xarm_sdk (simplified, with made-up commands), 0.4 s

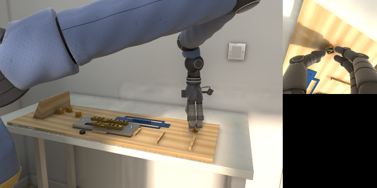R 763 -483 48, -4 -5 -100, -86 -50 6, 26, tips 0 -25 176, 15 24 177, -15 24 177. Base. Camera -232 -723 447, 87 42 -26, 44 -90 1
arm.set_servo_cartesian([763.3, -483.3, 48.1, 176.5, -1.2, -60.0])
arm.set_gripper_position(147)
arm.move_thumb(0.0, -25.2, 175.7)
arm.move_index(15.2, 23.6, 177.4)
arm.move_middle(-15.2, 23.7, 177.3)
base.move(0.0, 0.0, 0.0)

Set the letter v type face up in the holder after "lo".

arm.set_servo_cartesian([763.5, -483.4, 43.5, 176.6, -1.3, -60.0])
arm.set_gripper_position(140)
arm.move_thumb(0.0, -23.1, 176.7)
arm.move_index(15.2, 21.4, 178.2)
arm.move_middle(-15.2, 21.8, 178.3)
